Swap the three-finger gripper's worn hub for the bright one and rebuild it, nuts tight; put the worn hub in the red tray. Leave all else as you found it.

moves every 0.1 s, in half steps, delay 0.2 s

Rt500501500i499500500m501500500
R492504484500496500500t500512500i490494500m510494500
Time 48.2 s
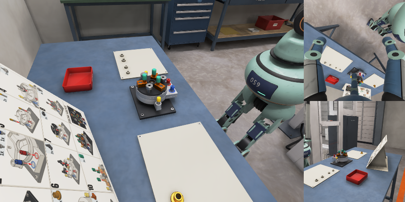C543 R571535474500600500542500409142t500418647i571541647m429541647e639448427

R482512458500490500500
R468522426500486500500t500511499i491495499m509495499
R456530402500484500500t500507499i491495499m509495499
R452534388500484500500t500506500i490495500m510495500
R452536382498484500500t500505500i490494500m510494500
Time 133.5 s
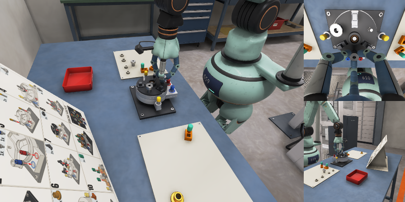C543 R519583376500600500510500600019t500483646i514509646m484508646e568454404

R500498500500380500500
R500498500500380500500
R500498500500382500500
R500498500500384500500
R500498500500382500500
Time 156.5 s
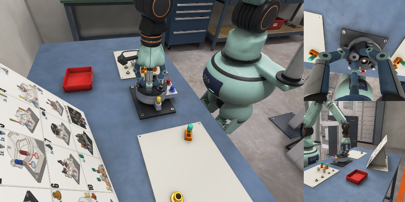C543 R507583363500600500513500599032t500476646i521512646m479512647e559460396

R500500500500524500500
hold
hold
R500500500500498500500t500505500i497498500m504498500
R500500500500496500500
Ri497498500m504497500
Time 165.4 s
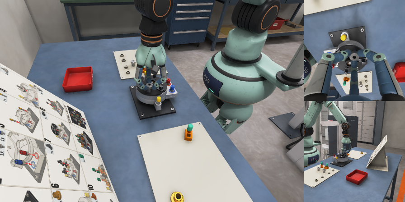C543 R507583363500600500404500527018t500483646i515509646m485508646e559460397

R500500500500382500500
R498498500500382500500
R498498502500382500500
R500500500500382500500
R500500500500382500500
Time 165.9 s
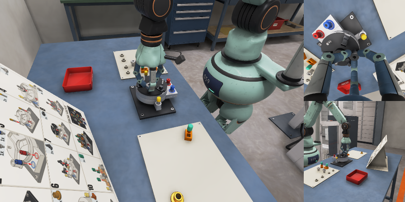C543 R507583363500600500433500426018t500483646i515508646m485508646e559460397

R498498500500380500500
R498498500500380500500i482488488m520489488
R500500500500382500500
R500500500500380502500
R500498500500380502500
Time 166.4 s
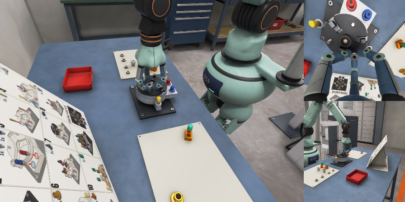C543 R507583363500600500536500407018t500483646i515508646m485509646e559460397

R500498500500384500500
R498500500500380500500
R500500500500390500500
R500498500500430500500
R500498500500474500500
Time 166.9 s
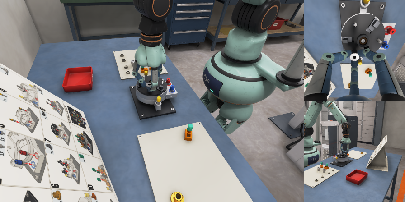C543 R507583363500600500600500491018t500483646i515508646m485509646e559460397

Rt500513494i484489491m517490490
Rt500510495i487491492m514492492
Rt500508497i490493495m510494495
R500500500500502500500t500503499i496498498m504498498
R500500500500504500500t500499500i501501500m499500500
Rt500497500i502502500m498501500
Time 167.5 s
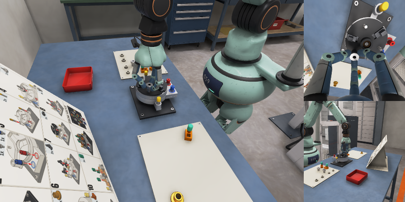C543 R507582363500600500599500512019t500482646i515508646m485509647e559460397

R500500500500512500500t500495500i504502500m496502500
R500500500500552500500
R500500500500594500500t500498500m497502500
R500500500500614500500t500499500
R500500500500618500500i501501500
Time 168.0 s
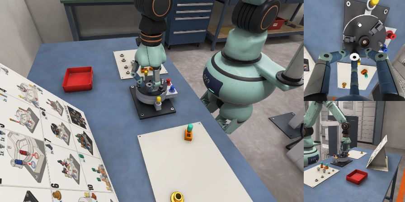C543 R507582363500600500599500483029t500477647i519511646m481511647e559460397

R500500500500620500500t500499500
R500500500500616498500
R500500500500620498500
R500500500500618500500
R500500500500620500500
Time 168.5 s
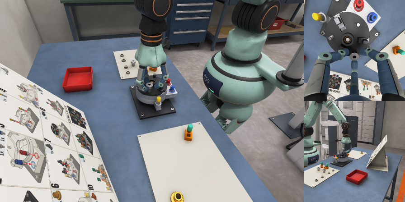C543 R507582363500600500530500404031t500476647i520512647m480512647e559460397

R500500500500620500500
R500500500500620500500
R500500500500616500500
R500500500500618500500
R500500500500618500500
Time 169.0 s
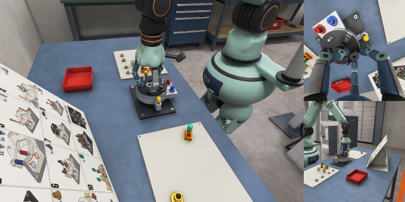C543 R507582363500600500427500432031t500476647i521512647m480512647e559460397

R500500500500618500500
R500500500500620500500
R500500500500618500500
R500500500500620500500
R500500500500620500500
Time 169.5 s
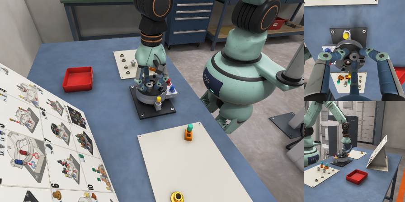C543 R507582363500600500406500535031t500476647i521512647m480512647e559460396

R500500500500620500500
R500500500500618502500
R500500500500620502500
R500500500500620500500
R500500500500610500500
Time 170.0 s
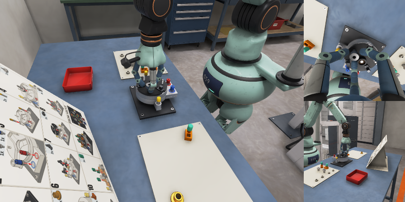C543 R507582363500600500491500600031t500476647i521512647m480512647e559460397

R500500500500570500500
hold
hold
R500500500500500500500
hold
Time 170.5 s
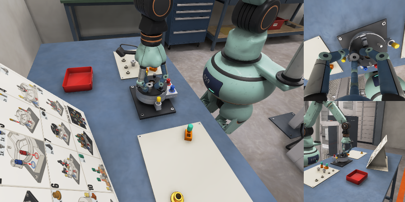C543 R507582363500600500553500585031t500476647i521512647m480512647e559460397

Rt500505500i496498500m505497500
R500500500500498500500
Rt500505500i496498500
R500500500500498500500t500505500i496497500m505497500
R500500500500496500500t500501500i496497500m501499500
R500500500500496500500t500501499i498499499m503498498
R500500500500488500500t500507496i491495495m510494494
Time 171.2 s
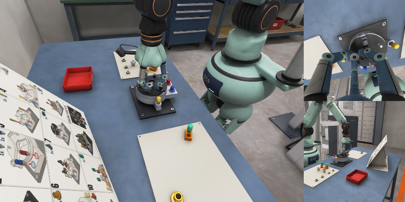C543 R507582363500600500552500586022t500482647i517510647m484510648e559460397

R500500500500448500500t500513494i486492492m516491491
R500500500500406500500i486492492
R500500500500388500500i486491492m516492492
R500500500500384500500t500513494i485490491m518491490
R500498500500382500500t500515493i483488489m520490488
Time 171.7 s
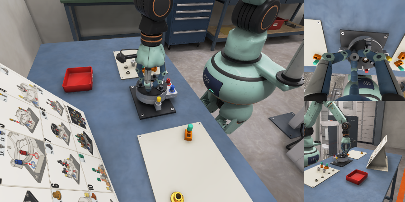C543 R507582363500600500505500600019t500483646i515509646m484508646e559460397

R500498502500382500500i482488489m521489488
R500500502500382500500
R500498500500380500500t500515492
R498498500500380500500
R498500500500382500500
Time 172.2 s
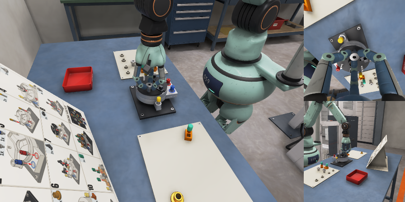C543 R507582363500600500413500549018t500483646i515509646m485508646e559460397

R500500500500380500500
R500498500500382500500
R500498500500382500500
R500500500500384500500
R500498500500382500500
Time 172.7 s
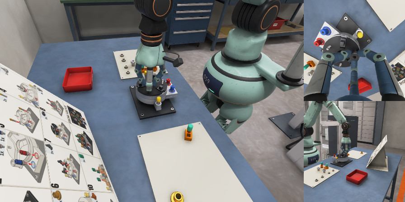C543 R507582363500600500418500443018t500483646i515509646m485508646e560459397

R498498500500380500500
R498500500500380500500
R500498500500384500500i482488488m520491488
R500498500500382500500
R500500500500380500500
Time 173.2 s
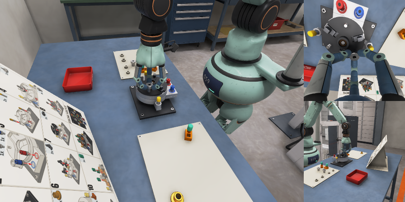C543 R507582363500600500514500401018t500483646i515509646m485508646e559460397

R500498500500382500500
R500498500500384500500
R500498500500380502500
R500498500500390502500
R500498500500432500500
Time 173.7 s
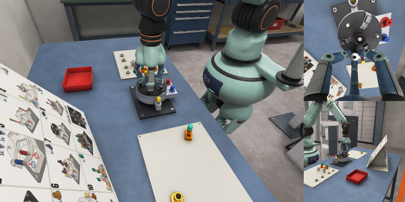C543 R507582363500600500595500469018t500483646i515509646m485509646e559460397

R500500500500476500500
R500500500500496500500
Rt500512494i484489490m517491490
Rt500508497i490493495m511494495
R500498502500502500500t500503499i497498498m504498498
Rt500499500i501501500m499501500
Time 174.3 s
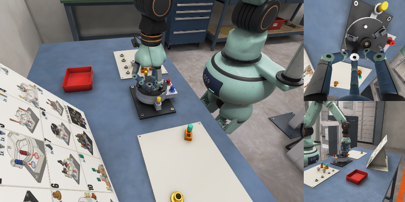C543 R507582363500600500599500511018t500483646i515509646m485509646e559460397

R500500500500504500500t500497500i503502500m498502500
R500500500500512500500t500496500i504502500m497502500
R500500500500550500500i503501500
R500500500500594500500m497501500
R500500500500614500500t500499500i501501500
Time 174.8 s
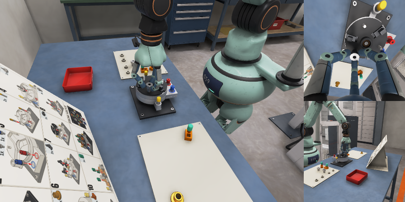C543 R507582363500600500600500506025t500480646i518511646m483511647e560459397

R500500500500618500500t500498500
R500500500500620500500i501501500
R500500500500618500500
R500500500500616500500
R500500500500618500500
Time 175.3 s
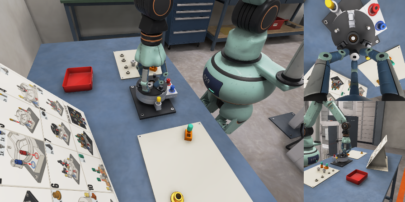C543 R507582363499600500558500419031t500477646i520512646m480512647e560459397

R500500500500620500500
R500500500500620500500
R500500500498616500500
R500500500498618500500
R500500500500620500500
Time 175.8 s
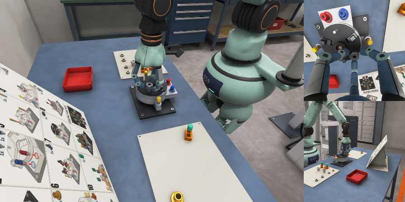C543 R507582363499600500453500412031t500476646i521512646m480512647e560459397

R500500500500620500500
R500500500500618500500
R500500500500618500500
R500500500500618500500
R500500500500618500500
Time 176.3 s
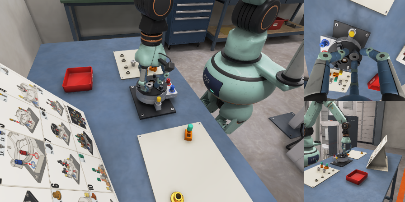C543 R507582363500600500400500503031t500476646i521512646m480512647e560459397

R500500500500618500500
R500500500500618500500
R500500500500620502500
R500500500500618502500
R500500500500618500500
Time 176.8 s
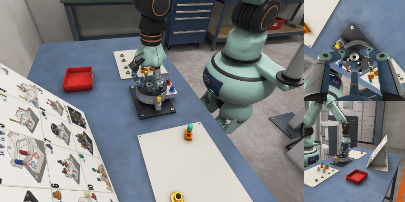C543 R507582363500600500458500591031t500476646i521512646m480512647e559460397

R500500500500610500500
R500500500500570500500
R500500500500524500500
hold
hold
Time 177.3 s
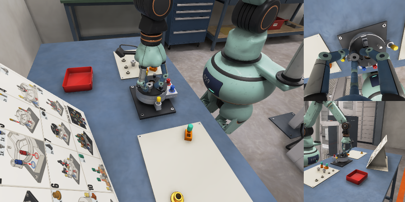C543 R507582363500600500550500586031t500476646i521512646m480512647e560459397

Rt500505500i496498500m505497500
R500500500500498500500
R500500500500496500500i496498500
R500500500500496500500t500505500i496498500m501499499
R500500500500496500500t500499500i496498500
R500500500500488500500t500499500i496497500
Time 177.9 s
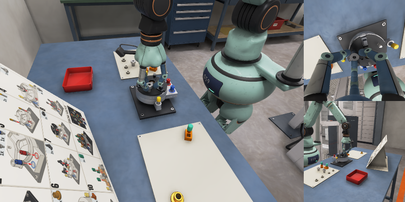C543 R507582363500600500551500586024t500480647i517510646m483510647e559460397

R500500500500450500500t500506497i494496496m509495496
R500500500500406500500t500512495i488493493m515492493
R500498500500386500500
R500498500500382500500t500511495i488491493m515492493
R500498500500382500500t500513494i486490491m517491491
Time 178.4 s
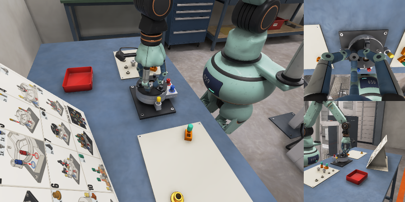C543 R507582363500600500515500599020t500482646i514510646m484508646e559460397

R500498500500380500500t500514493i484489490m519490490
R500498500500382500500t500516492i482488488m520490488
R500498500500382500500
R500496500500382500500
R500496500500380500500i482488489
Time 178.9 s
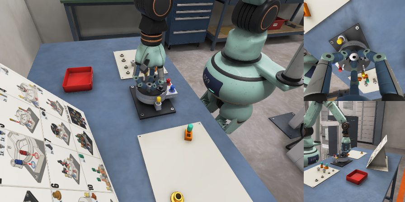C543 R507582363500600500418500557019t500482646i514509646m485508646e560459397

R500496500500380500500
R500496500500382500500
R500496500500380500500
R500496500500384500500
R500496500500382500500
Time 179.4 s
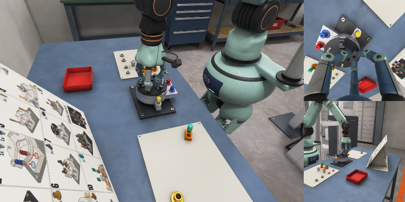C543 R507582363499600500413499451019t500482646i514509646m485508646e560459397

R500496500500380500500
R500496500502384500500
R500496500502382500500
R500496500500380500500
R500494502500380500500
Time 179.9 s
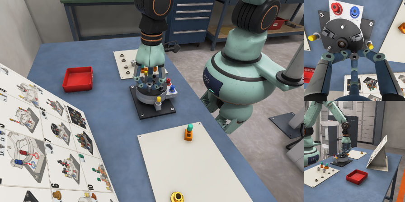C543 R507582363500600500504500400019t500483646i515509646m485508646e560459397

R500494502500382500500
R500496500500384500500
R500500500500382500500
R500500500500388500500
R500500500500430500500
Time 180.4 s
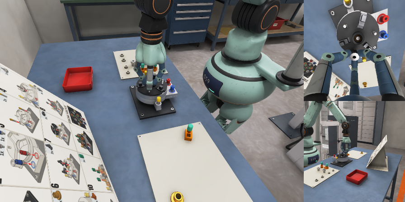C543 R507581363500600500591500459018t500483646i515509646m486509646e560459397

R500500500500474500500
Rt500513494i484491491m517490490
Rt500510495i487493493m514492492
R500496500
R500486500
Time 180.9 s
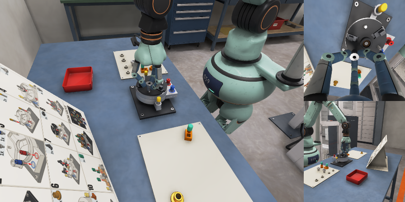C543 R507581363500600500599500512019t500483646i515509646m486509646e560459397

R500474500500502500500
R500468498500516500500
R505468493500532500500
R521478471500556500500
R538492444500574500500t501512495i486492493m515491492
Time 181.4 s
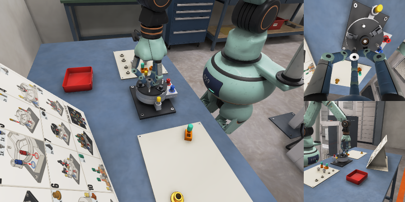C543 R507576363500600500600500507019t500482646i515509646m485509646e562457398

R554516420500584500500t501513494i484491491m517490490
R565534408500584500500t501515493i482490490m519489489
R570542403500586498500t501516492i482489489m520489488
R570544401498586498500t501516492
R568544402498584500500t501515492
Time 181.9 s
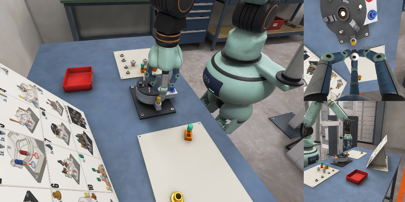C543 R518577347499600500583501444019t500482646i515509646m486509646e566458392

R567546404498584500500
R564550410498586500500
R556552420498586500500
R538552446498586500500
R519548473498578500500
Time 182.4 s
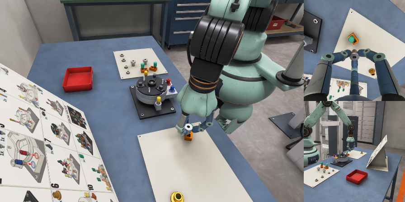C543 R537590321499600501517501401018t500483646i515509646m486509646e567466374

R506536491498552500500
R500522498498522500500
Rt501513494i484492491m516489490
Rt501510495i487494493m513491492
Rt501512495i485493492m516490491
